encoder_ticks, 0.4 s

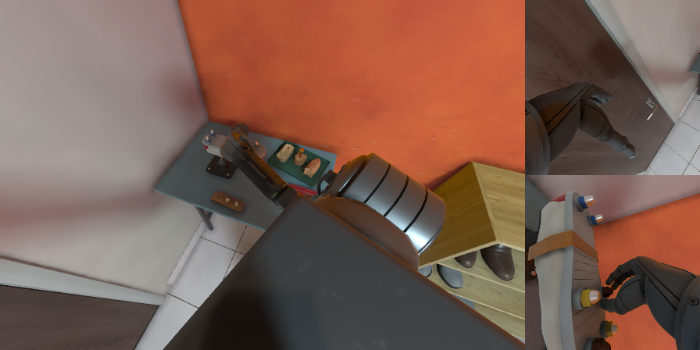R joints 10 16 5 93 -33 -63 19, 532 -453 958, 2 -59 -80, 88 -37 29, 24, tips 13 21 105, 20 57 106, 5 58 106, -8 33 56, -18 33 50. L joints 16 147 -2 75 150 -81 -10, 367 435 1552, 0 0 -100, -100 0 0, 81, tips 13 10 103, 18 -89 104, 3 -89 105, -11 -90 102, -24 -88 86. Torso joints 862. Base. Head -50 54. Camera 99 -55 1523, 38 -45 -81, -76 -65 0
2157,2225,2103,3108,1671,1336,2264,24,13,21,105,20,57,106,5,58,106,-8,33,56,-18,33,50,2230,3717,2020,2898,3752,1129,1929,81,13,10,103,18,-89,104,3,-89,105,-11,-90,102,-24,-88,86,862,0,0,2048,1485,2665

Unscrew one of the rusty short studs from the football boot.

2236,2163,2107,3019,1525,1239,2366,24,13,21,105,20,58,105,5,58,106,-8,34,56,-18,33,50,2230,3717,2021,2898,3752,1129,1929,81,13,10,103,18,-89,104,3,-89,105,-11,-90,102,-24,-88,86,862,0,0,2048,1485,2665
